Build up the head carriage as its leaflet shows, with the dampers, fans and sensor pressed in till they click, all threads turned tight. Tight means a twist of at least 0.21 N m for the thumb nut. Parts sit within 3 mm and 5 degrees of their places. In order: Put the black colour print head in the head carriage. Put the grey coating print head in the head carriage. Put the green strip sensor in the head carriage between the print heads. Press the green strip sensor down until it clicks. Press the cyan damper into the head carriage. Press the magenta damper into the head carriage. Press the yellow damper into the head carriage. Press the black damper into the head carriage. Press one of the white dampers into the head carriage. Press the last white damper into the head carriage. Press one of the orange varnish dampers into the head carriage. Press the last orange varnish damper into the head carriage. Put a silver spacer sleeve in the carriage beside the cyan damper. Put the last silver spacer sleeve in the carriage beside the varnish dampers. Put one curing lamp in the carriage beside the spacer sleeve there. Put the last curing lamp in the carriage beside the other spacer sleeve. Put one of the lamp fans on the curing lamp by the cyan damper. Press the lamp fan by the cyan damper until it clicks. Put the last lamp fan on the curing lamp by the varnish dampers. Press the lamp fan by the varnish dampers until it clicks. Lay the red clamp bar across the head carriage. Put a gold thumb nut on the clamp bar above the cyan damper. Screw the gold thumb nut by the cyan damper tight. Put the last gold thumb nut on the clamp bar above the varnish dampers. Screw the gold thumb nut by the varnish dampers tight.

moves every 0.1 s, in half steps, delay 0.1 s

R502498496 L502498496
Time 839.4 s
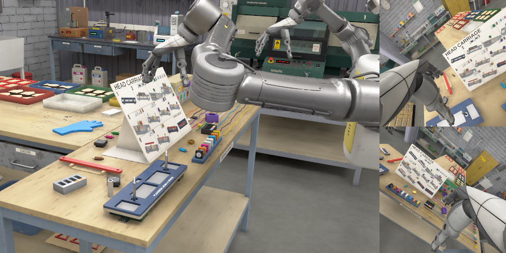C518 R583548636500600500405500532104t509490633i525612635m507613635r489613631e675535666 L484560543500600500595500468104t509510633i525388635m506387635r489387631e515540451

Li499500500m500502500
Li497500500m499521498r499511501
Li494500500m498547484r499545493
R502498498 Li493500500m500559458r500564468
Lm501543454r501555443
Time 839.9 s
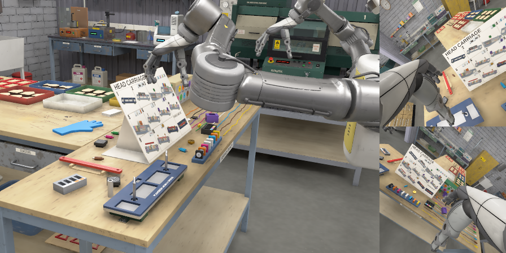C518 R583548636500600500405500532104t509490633i525612635m507613635r489613631e675535666 L484560543500600500595500468083t509510633i519388635m505434619r487431624e515540451

Li497500500m502519466r502526449
hold
Lm500502493
Lm500500495r500500497
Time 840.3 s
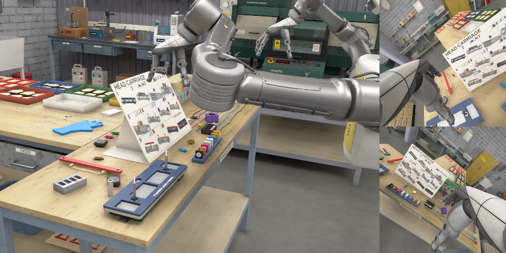C518 R583548636500600500405500532104t509490633i525612635m507613635r489613631e675535666 L484560543500600500595500468073t509510633i516388634m507453584r489457573e515540451

B500498494
B501494479
B502489461
B502485448
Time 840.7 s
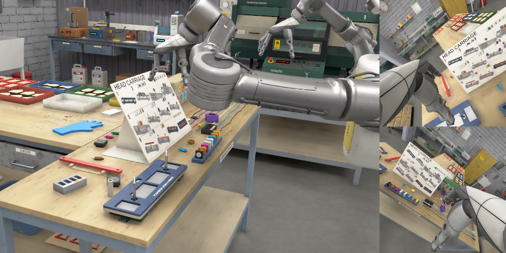C518 R590548641500600500407500537104t509490633i525612635m507613635r489613631e684535666 L486560554500600500593500463074t509510633i516388634m506453581r489457571e512540461

B502484445
B502485450
B501490464
B500495483
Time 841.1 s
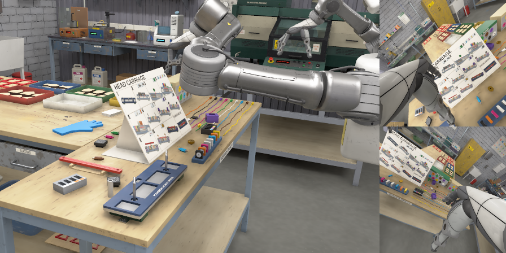C518 R611548656500600499413500550104t509490633i525612635m507613635r489613631e707535666 L497560585500600499587500450074t509510633i516388634m506453581r489457571e508540487

hold
hold
hold
hold
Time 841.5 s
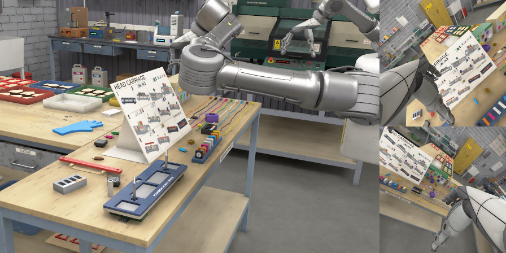C518 R611548654500600500414500550104t509490633i525612635m507613635r489613631e708535666 L496560584500600500586500449074t509510633i516388634m506453581r489457571e508540487

hold
hold
hold
hold
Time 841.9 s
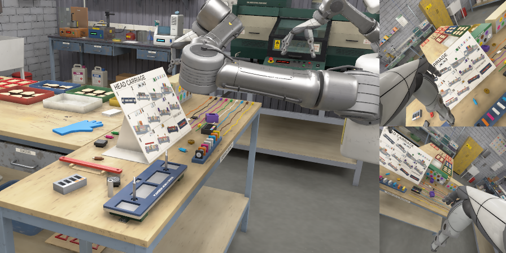C518 R612548655500600500414500551104t509490633i525612635m507613635r489613631e708535666 L497560585500600500586500449074t509510633i516388634m506453581r489457571e508540488

hold
hold
hold
hold
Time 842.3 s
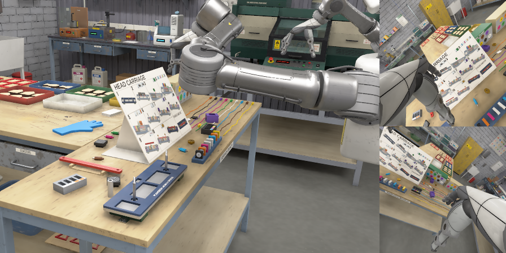C518 R612548655500600500414500550104t509490633i525612635m507613635r489613631e708535666 L496560585500600500586500449074t509510633i516388634m506453581r489457571e508540488

hold
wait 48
L506500508t501495501i500507501
L511504523t501492501i500510501
L518518541500498500500t502489501i500512501
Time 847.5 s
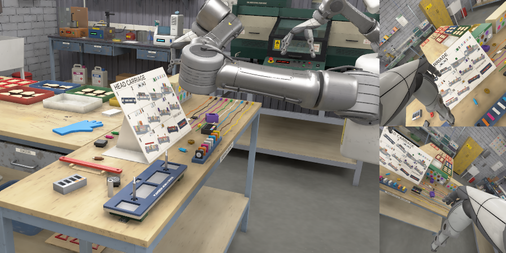C518 R612548655500600500414500551104t509490633i525612635m507613635r489613631e708535666 L497560586500600500586500449069t509507634i516392635m506453581r489457571e508541490

L525534555500496500500t502490500i500510500
L532554570500494500500t502491500i500510500
L536566580502492500500t502491500i500504500
L538572584502490502500t501497500i500505500
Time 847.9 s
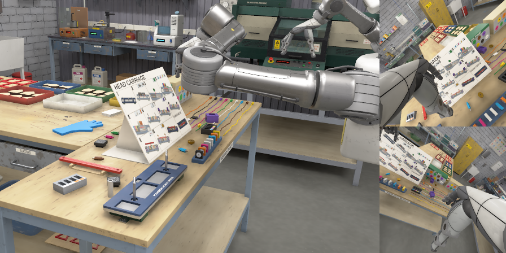C518 R612548655500600500414500551104t509490633i525612635m507613635r489613631e708535666 L503569599500600499588499452049t511495634i516406635m506453581r489457571e510546505

L536574582500488502500t501497500
L536576582500488500500t500497500i500505500m500500499e531534588
L538578582502490500500t501480498i501519498m500500497r500500498e535534586
L536576580502490502500t500499500i500499500m500500499r501500500e542538584
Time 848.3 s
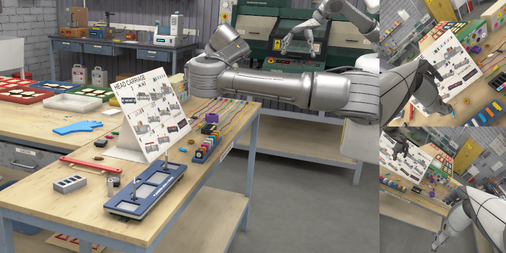C518 R612548655500600500414500550104t509490633i525612635m507613635r489613631e708535666 L510585617501600499592499460042t512490634i516410635m506453580r489457571e516553523

L536576580502490502500i500495500m500500501r500500501e548538583
L536582580502490500500r500500501e554540581
L534582580502490500500m500500501
L534582578502488502500t500501500
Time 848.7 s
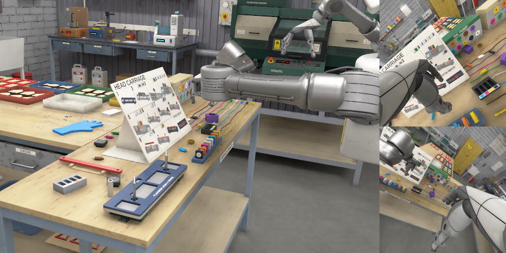C518 R612548655500600500414500551104t509490633i525612635m507613635r489613631e708535666 L517602635501600499594499466042t512489634i517409635m506453580r489457571e528561540

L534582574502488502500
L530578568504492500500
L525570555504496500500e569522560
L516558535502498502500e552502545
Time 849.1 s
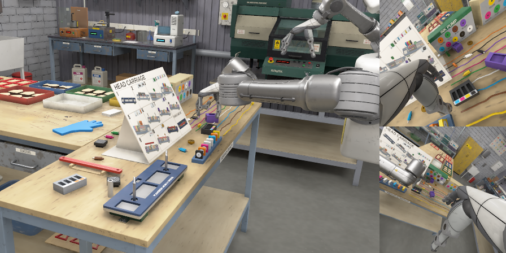C518 R612548655500600500414500551104t509490633i525612635m507613635r489613631e708535666 L524619651501600499596499473043t512490634i517409635m506453580r489457571e543568555

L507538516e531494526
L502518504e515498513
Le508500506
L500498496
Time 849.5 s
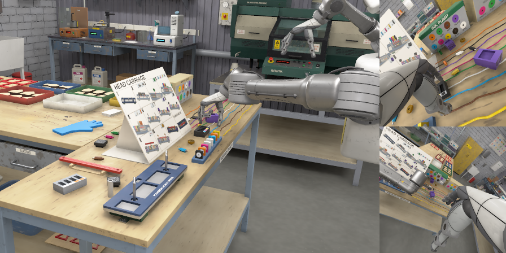C518 R612548655500600500414500550104t509490633i525612635m507613635r489613631e708534666 L526627655500600499596500474043t512490634i517409635m506453580r489457571e547567558

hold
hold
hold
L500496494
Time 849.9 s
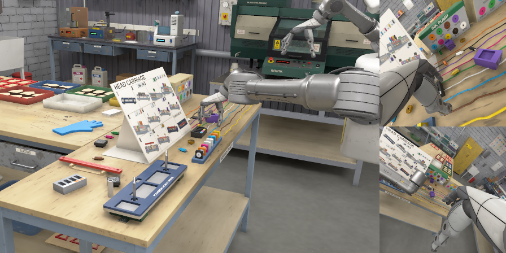C518 R612548655500600500414500550104t509490633i525612635m507613635r489613631e708535666 L526627655500600500596500474043t512490634i517409635m506453580r489457571e546567558

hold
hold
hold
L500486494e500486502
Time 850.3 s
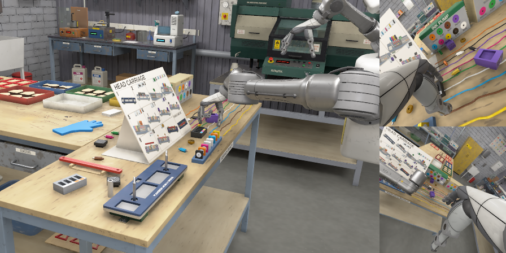C518 R612548655500600500414500550104t509490633i525612635m507613635r489613631e708535666 L526626654500600500596500474043t512490634i517409635m506453580r489457571e546567557

L495474488e488466495
L479466473e471464480
L466470458e460480470
L455490448e454496460
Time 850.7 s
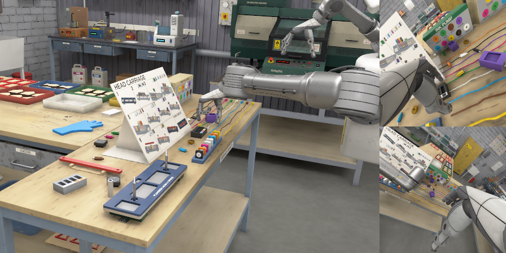C518 R612548655500600500414500550104t509490633i525612635m507613635r489613631e708535666 L522621650499600500596500474043t512490634i517409635m506453580r489457571e539560553

L453512445500498498500e458506460
L468526462
L487528481
L498518494
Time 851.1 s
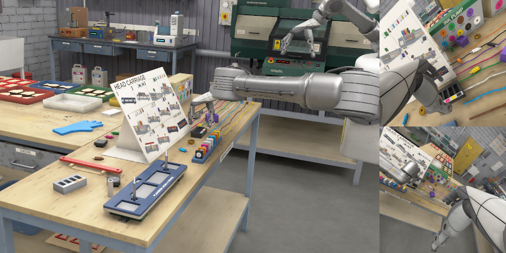C518 R612548655500600500414500551104t509490633i525612635m507613635r489613631e708535666 L515625643500600500597500474043t512490634i517409635m506453580r489457571e533563546

hold
hold
hold
L500510496t500499500i500504500
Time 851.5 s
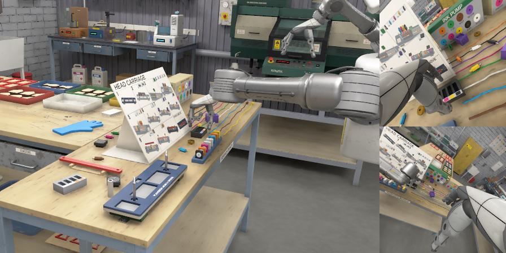C518 R612548655500600500414500550104t509490633i525612635m507613635r489613631e708535666 L515626642500600500597500474043t512490634i517409635m506453580r489457571e533563546

L500520496t501498500i500505500
L500524496i500505500
L500520496i499505500
Lt500498500i499505500
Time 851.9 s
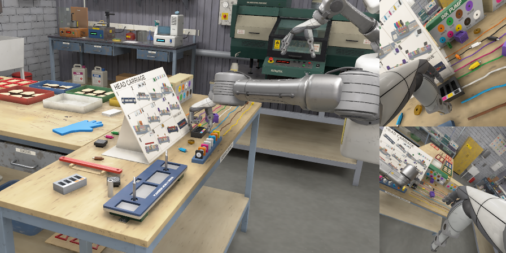C518 R612548655500600500414500550104t509490633i525612635m507613635r489613631e708535666 L514631642500600500597499475038t512488634i516414635m506453580r489457571e534566546

L502502498i500505500
Lt500498500i500505500
Lt500498500i500505500
Lt500497500i500499500
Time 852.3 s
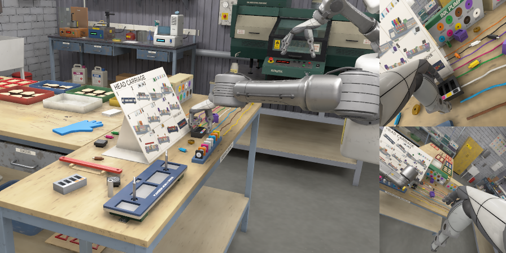C518 R612548655500600500414500550104t509490633i525612635m507613635r489613631e708535666 L514632642500600500597500475034t513486634i516420635m507453580r489457571e534567546

Lt500497500i500499500
Lt501496500i500498500
Lt501496500
Lt501495500
Lt500498500i500503500
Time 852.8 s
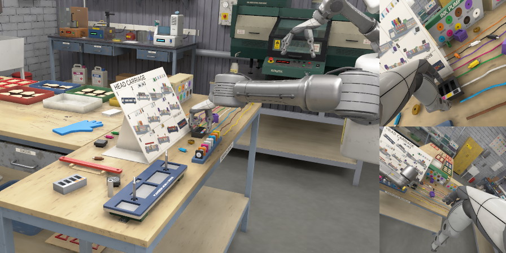C518 R612548655500600500414500550104t509490633i525612635m507613635r489613631e708535666 L515632642500600500597500474030t513481634i516418635m507453580r489457571e534567546

Lt500490498i501512498m500500498r500500498
Lt501479496i502523495m500500496r500500497
Lt502472493i503528492r500500497
Lt502473493m500500497r500500497
Lt502470492i504528492m500500497r500500497
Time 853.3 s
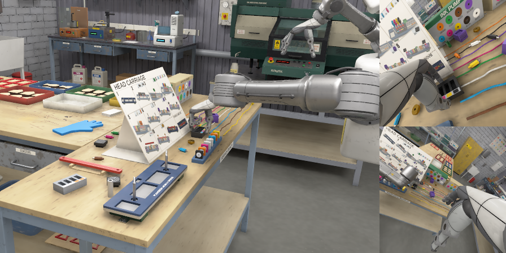C518 R612548655500600500414500550104t509490633i525612635m507613635r489613631e708535666 L514632642500600500597500474026t514480634i516421635m507453577r489457568e534567546

Lt502471492m500500497r500500497
Lt502471492m500500497r500500497
Lt502471492m500500497r500499497
L500492494t502471493m500500497r500499497
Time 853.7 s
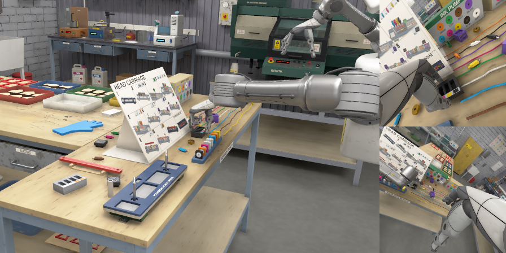C518 R612548655500600500414500550104t509490633i525612635m507613635r489613631e708535666 L515632642500600500597500474026t514479634i516421635m507453573r489457565e534567546

L499482490t502471493m500500497r500499497
L495472480t502471492m500500497r500499498
L490466459t502471492m500499498
L483462437t502471492m500499498r500498499e455474448
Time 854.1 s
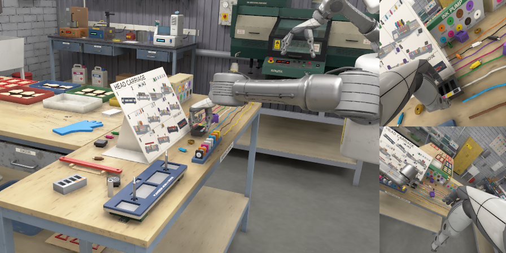C518 R612548655500600500414500550104t509490633i525612635m507613635r489613631e708535666 L514628640500600500597500474026t514479634i516421635m507453569r489455561e530564542

L477458411500502500500t502471492m500499499e440468421
L472456392t502471492e437470405
L468458380t502471492e440472391
L466460378t502471492e450476393
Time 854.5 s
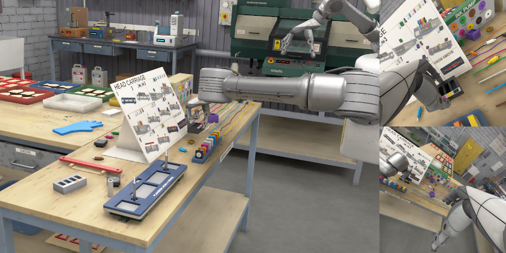C518 R612548655500600500414500550104t509490633i525612635m507613635r489613631e708535666 L509620621499600501596501473026t514479634i516421635m507452568r489453560e516558522

L467462376t501471492e458474388
L468462378t501471492e466472386
L469468374498502500500t501471492e472476382
L467470376t501471492e480474379
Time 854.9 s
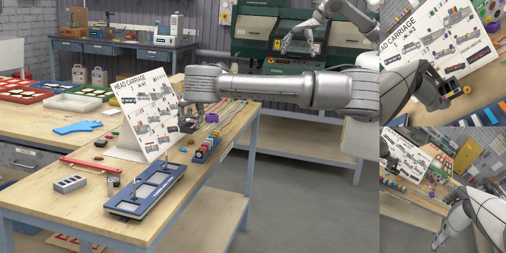C518 R612548655500600500414500551104t509490633i525612635m507613635r489613631e708536666 L502613596499600501596501473026t514479634i516421635m507452568r489453560e508553497

L465468376t501471492e489470375
L469474374t501471492e499474376
L469474374498500498500t501471492e509476376
L467478374498502498500t501471492e519472377
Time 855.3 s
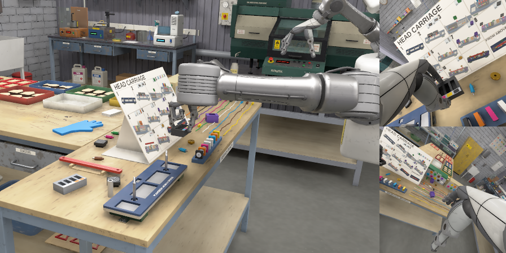C518 R612548655500600500414500550104t509490633i525612635m507613635r489613631e708535666 L494607571499600501596501472026t514479634i516421635m507452568r489453560e508547471

L465482372t501471492
L467482374t501471492
L467486374t501471492i505529491
L467490374500500500500t501471492e552474389
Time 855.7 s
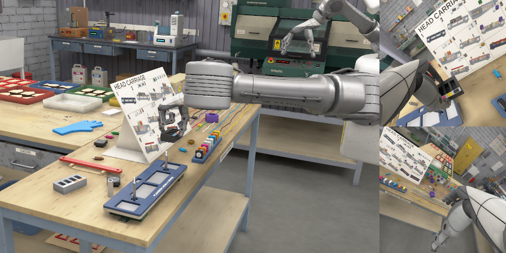C518 R612548655500600500414500550104t509490633i525612635m507613635r489613631e708536666 L487603545500600500596500471026t514479634i516421635m507452568r489453560e515542444

L467496374t501471492e560470393
L469502376500502500500t501471492e563476405
L469514376t501471492e565482415
L468524380t501471492e562482427
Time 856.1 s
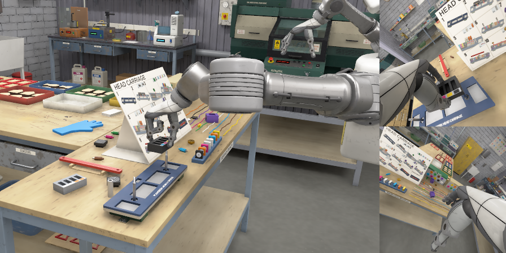C518 R612548655500600500414500550104t509490633i525612635m507613635r489613631e708535666 L480604519500600500596500470026t514479634i518421635m507452568r489453560e529537423

L472544390t501471492
L477556411t501471492
L485564441t501471492
L494558470t501471492
